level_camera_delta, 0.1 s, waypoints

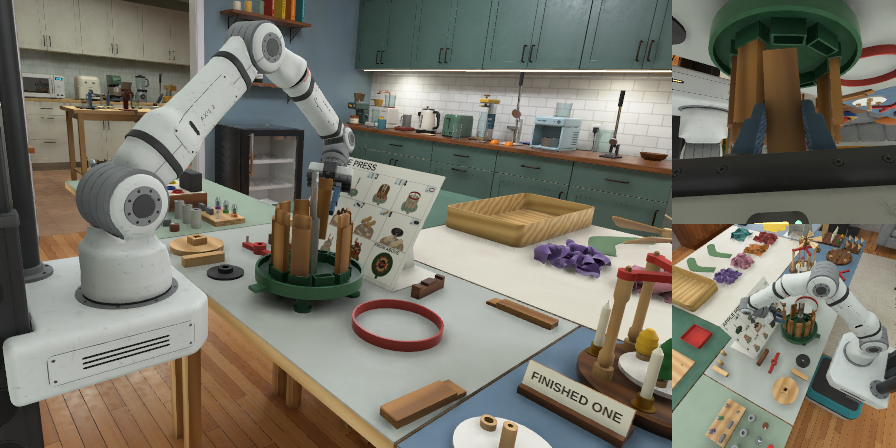R -15 257 1077, -14 66 -74, 99 6 -13, 35. Base. Camera 428, 2 26 96, 100 -7 0

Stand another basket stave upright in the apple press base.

R501501489498507495490 B500500500
